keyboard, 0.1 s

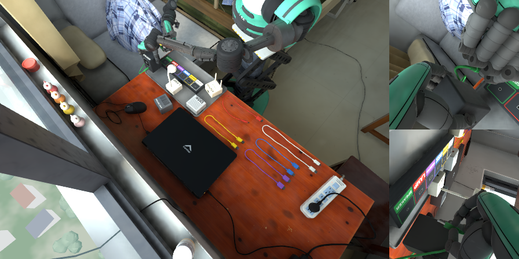R -199 758 799, -65 42 -63, 69 -1 -72, 0, tips 18 37 106, 19 54 108, 7 45 63, -10 44 55, -22 42 50. L -248 779 764, -8 100 -5, 54 0 -84, 58, tips 27 -11 124, 22 -85 125, 4 -82 126, -13 -78 121, -27 -75 109. Base. Camera 878, -3 91 41, 100 3 0

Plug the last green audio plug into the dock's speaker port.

L> f7 s1 x15
